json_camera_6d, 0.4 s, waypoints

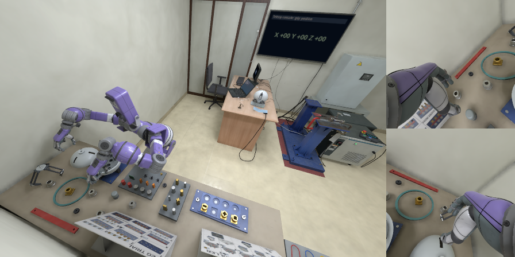R -875 125 970, -6 78 63, -56 50 -66, 54, tips 15 12 124, 24 81 126, 7 82 125, -10 40 66. L -545 280 811, -6 77 63, 56 -50 66, 54, tips 15 -12 125, 24 -81 125, 6 -81 126, -10 -40 66. Base. Camera 1000, 6 -77 -63
{"right": {"position": [-0.875, 0.125, 0.970], "rotation": [0.826, 0.389, -0.408, -0.561, 0.497, -0.662], "gripper": 0.054, "thumb": [0.015, 0.012, 0.124], "index": [0.024, 0.081, 0.126], "middle": [0.007, 0.082, 0.125], "ring": [-0.010, 0.040, 0.066]}, "left": {"position": [-0.545, 0.280, 0.811], "rotation": [-0.826, -0.393, 0.405, 0.561, -0.499, 0.660], "gripper": 0.054, "thumb": [0.015, -0.012, 0.125], "index": [0.024, -0.081, 0.125], "middle": [0.006, -0.081, 0.126], "ring": [-0.010, -0.040, 0.066]}, "base": [0.000, 0.000, 0.000]}

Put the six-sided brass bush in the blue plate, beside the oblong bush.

{"right": {"position": [-0.875, 0.126, 0.970], "rotation": [0.826, 0.389, -0.408, -0.561, 0.497, -0.662], "gripper": 0.055, "thumb": [0.015, 0.012, 0.124], "index": [0.024, 0.081, 0.126], "middle": [0.007, 0.082, 0.125], "ring": [-0.010, 0.040, 0.065]}, "left": {"position": [-0.689, 0.311, 0.847], "rotation": [-0.752, -0.449, 0.481, 0.656, -0.450, 0.606], "gripper": 0.054, "thumb": [0.015, -0.012, 0.125], "index": [0.024, -0.081, 0.125], "middle": [0.006, -0.081, 0.125], "ring": [-0.010, -0.041, 0.066]}, "base": [0.000, 0.000, 0.000]}
